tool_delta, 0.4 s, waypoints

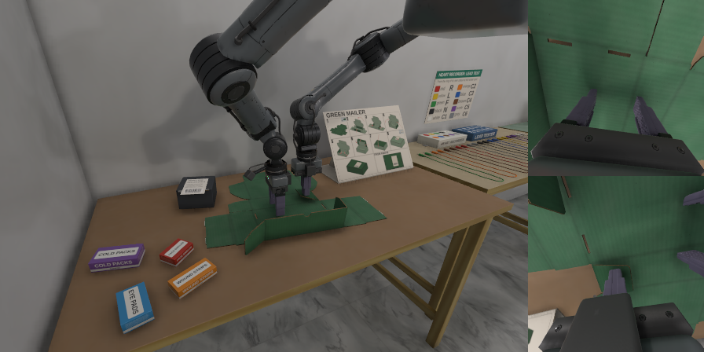R 144 423 803, 4 100 1, -97 4 -23, 0. L 37 435 723, 4 100 0, -23 1 97, 66. Base. Camera 461, -1 41 91, 100 1 0

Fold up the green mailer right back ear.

R513487445490510551547 L520476442499498502453 B500500500
